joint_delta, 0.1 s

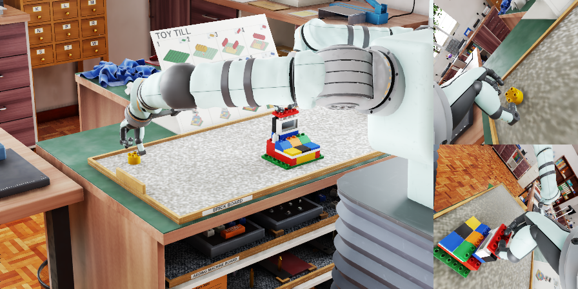R joints 72 39 -59 87 118 -75 -16, 496 -18 124, -1 0 -100, -3 100 0, 7, tips 14 25 91, 15 51 92, 6 37 55. L joints 73 54 -81 61 80 -43 50, 668 324 34, 0 0 -100, -100 -3 0, 29, tips 13 -11 91, 13 -68 91, 6 -36 62. Torso joints 256. Camera -785 1135 723, 75 -55 -37, -59 -81 1

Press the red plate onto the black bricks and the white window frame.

R498500499502493503500493t500503499i501497498m500500501 Lt500500500i500500500m500500499
